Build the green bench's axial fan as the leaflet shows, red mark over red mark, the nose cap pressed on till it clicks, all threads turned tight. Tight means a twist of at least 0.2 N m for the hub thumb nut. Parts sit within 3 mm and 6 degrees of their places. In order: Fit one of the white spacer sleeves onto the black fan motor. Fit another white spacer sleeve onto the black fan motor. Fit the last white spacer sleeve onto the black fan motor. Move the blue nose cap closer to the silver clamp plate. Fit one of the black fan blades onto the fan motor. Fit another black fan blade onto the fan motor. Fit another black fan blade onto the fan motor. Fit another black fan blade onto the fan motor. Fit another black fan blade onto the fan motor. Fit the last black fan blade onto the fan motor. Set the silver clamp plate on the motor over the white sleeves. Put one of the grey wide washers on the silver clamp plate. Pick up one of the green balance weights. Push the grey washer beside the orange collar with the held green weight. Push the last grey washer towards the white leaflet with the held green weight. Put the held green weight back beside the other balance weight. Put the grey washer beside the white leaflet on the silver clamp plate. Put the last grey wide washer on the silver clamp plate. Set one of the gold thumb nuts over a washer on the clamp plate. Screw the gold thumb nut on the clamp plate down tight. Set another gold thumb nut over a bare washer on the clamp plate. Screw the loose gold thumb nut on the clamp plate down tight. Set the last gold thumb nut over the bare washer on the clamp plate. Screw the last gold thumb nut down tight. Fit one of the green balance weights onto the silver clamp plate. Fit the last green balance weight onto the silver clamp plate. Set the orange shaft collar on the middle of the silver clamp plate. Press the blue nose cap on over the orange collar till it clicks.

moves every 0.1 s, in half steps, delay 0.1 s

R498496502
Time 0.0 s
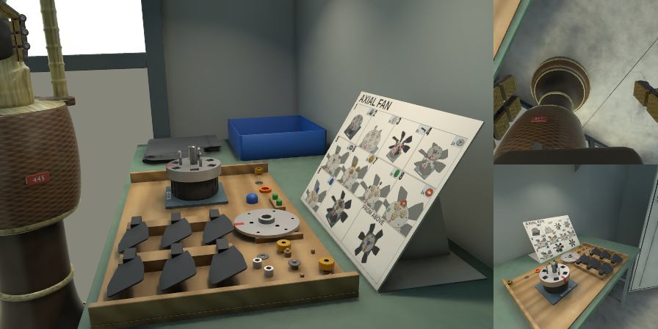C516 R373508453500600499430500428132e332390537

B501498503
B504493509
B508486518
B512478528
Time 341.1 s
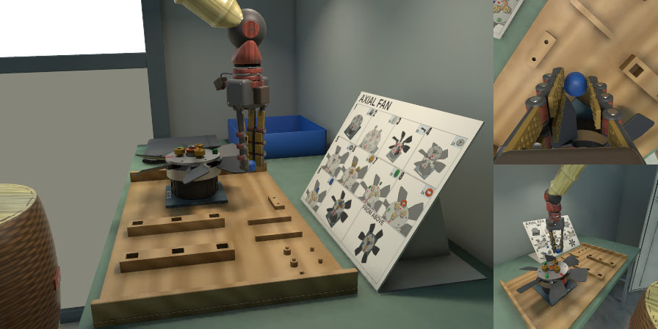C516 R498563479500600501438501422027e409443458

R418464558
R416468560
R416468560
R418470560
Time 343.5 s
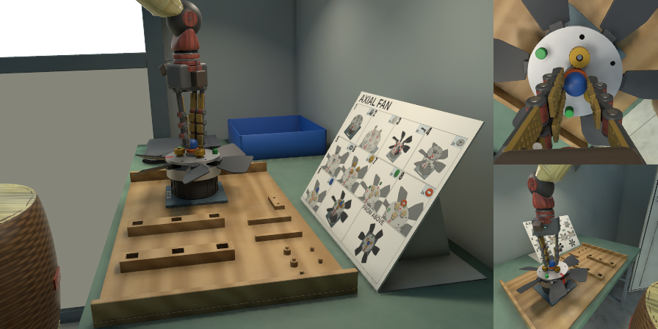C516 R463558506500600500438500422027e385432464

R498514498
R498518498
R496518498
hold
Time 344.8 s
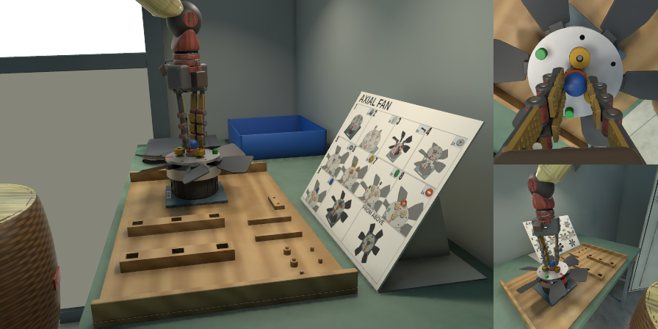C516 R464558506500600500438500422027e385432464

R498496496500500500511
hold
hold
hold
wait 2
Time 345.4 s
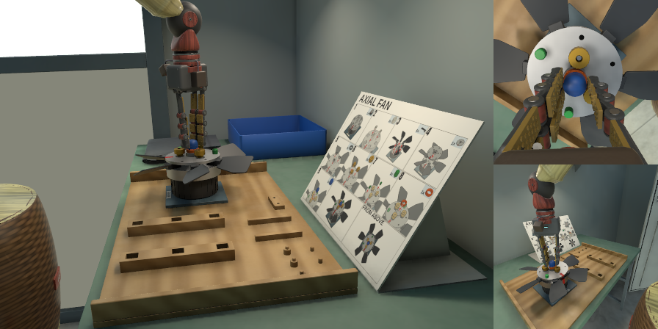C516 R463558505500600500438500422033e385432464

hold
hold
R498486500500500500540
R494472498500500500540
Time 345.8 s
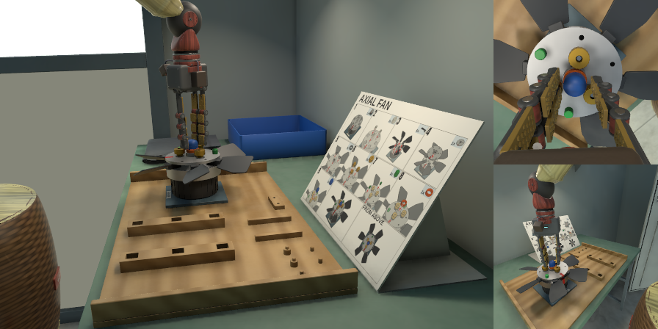C516 R463558506500600500438500422038e385432464

R479444489500500500540
R460422477500500500540
R441416466502500500540
R427424461500500502540
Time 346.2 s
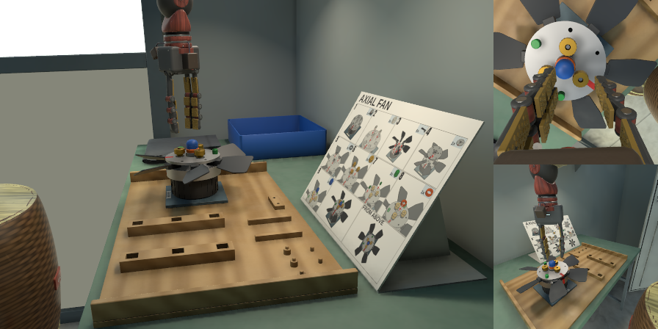C516 R456543502501600501438501422056e372426457

R425430459500500502534
R429438461
R444452468
R460466479
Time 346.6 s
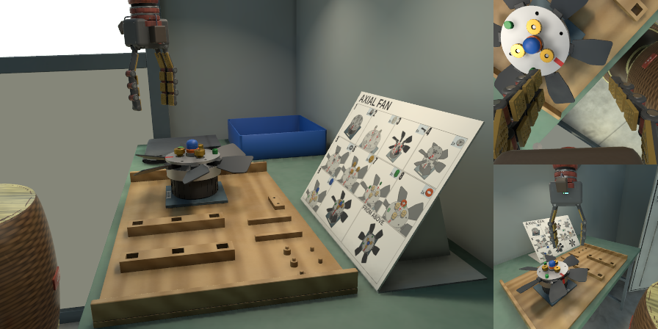C516 R442531495501600501438501421087e358423449

R481482489498500502500
hold
hold
R498498496
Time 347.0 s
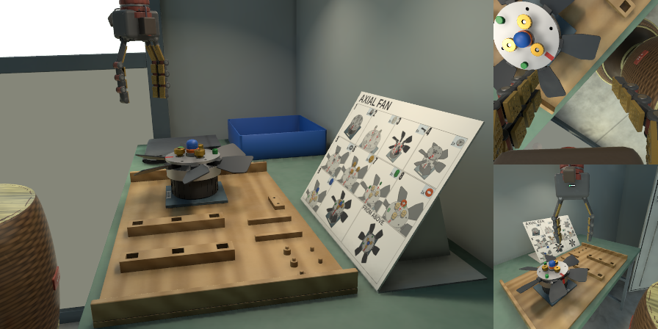C516 R439529493500600500438500421090e352422447

hold
hold
hold
hold
hold
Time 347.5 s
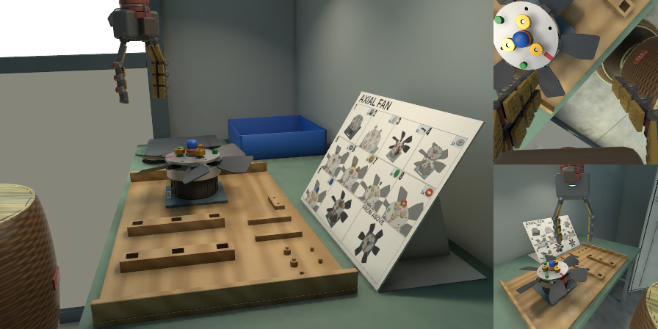C516 R439529493500600500438500421090e352422447

hold
hold
hold
hold
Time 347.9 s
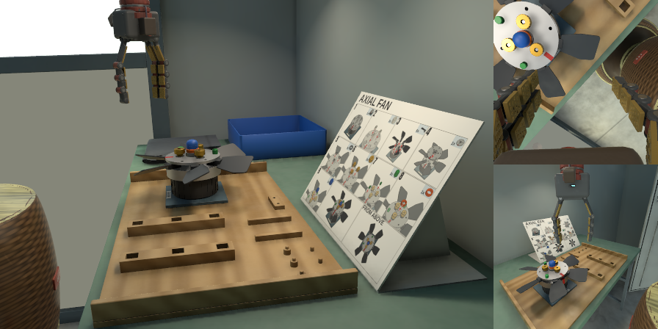C516 R439529493500600500438500421090e352422447

hold
hold
hold
hold
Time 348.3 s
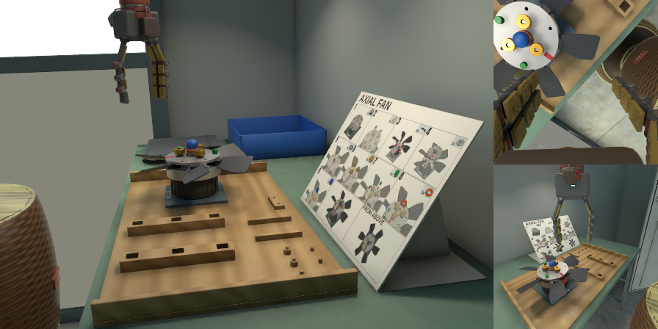C516 R439529493500600500438500421090e352422447

done
